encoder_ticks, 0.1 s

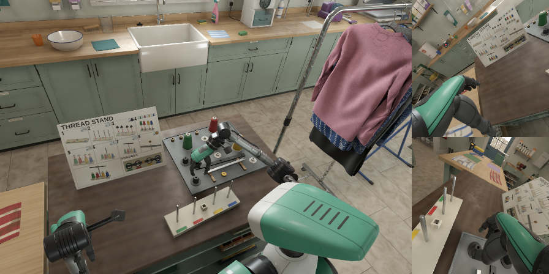R joints 94 19 -50 77 92 -88 -15, 561 18 107, -17 8 -98, 30 95 2, 26, tips 15 18 125, 15 75 126, 6 44 74, -10 40 66, -22 39 59. L joints 111 79 -33 87 82 -115 3, 416 503 295, 0 0 -100, -100 0 0, 96, tips 15 12 123, 21 -106 124, 4 -106 125, -13 -107 122, -28 -104 102. Torso joints 144. Base. Camera 16 449 975, 57 -46 -68, -57 -82 8
3116,2264,1475,2921,3094,1041,1879,26,15,18,125,15,75,126,6,44,74,-10,40,66,-22,39,59,3308,2946,1667,3037,2981,739,2082,96,15,12,123,21,-106,124,4,-106,125,-13,-107,122,-28,-104,102,144,0,0,2048

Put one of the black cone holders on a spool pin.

3107,2219,1476,2779,3120,1030,1826,26,15,18,125,16,75,126,6,44,75,-10,40,66,-22,39,59,3307,2948,1667,3037,2982,739,2083,96,15,12,123,21,-106,124,4,-106,125,-13,-107,122,-28,-104,102,144,0,0,2048
